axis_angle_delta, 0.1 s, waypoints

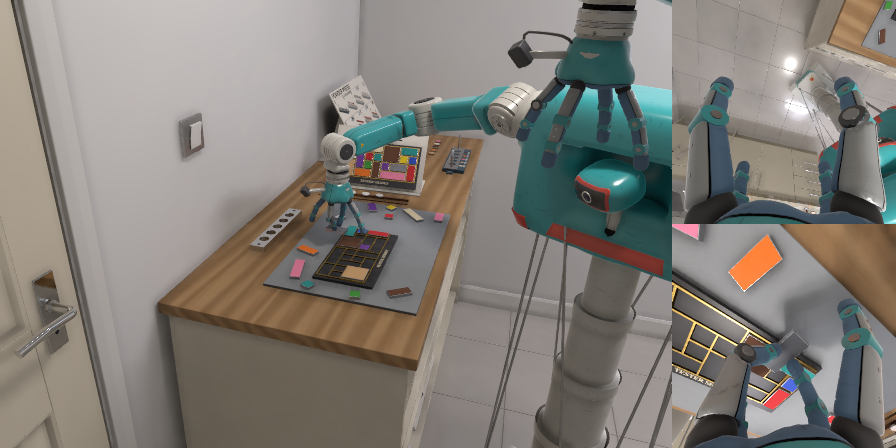R 218 -636 62, 0 0 -100, -94 -34 0, 13, tips 0 -12 123, 76 0 122, 0 14 123, -77 0 121. L 481 58 501, 0 0 -100, 0 -100 0, 126, tips 0 73 123, 73 0 123, 0 -73 123, -73 0 123. Base. Camera 1136 318 695, -62 -65 -43, -73 69 2

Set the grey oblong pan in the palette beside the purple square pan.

right position: -1.2 1.5 0.0; rotation: 0.00 0.00 -1.00 18.2; gripper: 0.0; thumb: 0.0 0.7 -0.4; index: 0.0 0.0 0.0; middle: 0.0 -1.0 -0.5; ring: 0.1 0.0 0.0
left position: 0.0 0.0 0.0; rotation: -0.08 -0.81 -0.58 0.1
base: -0.1 0.0 -0.1
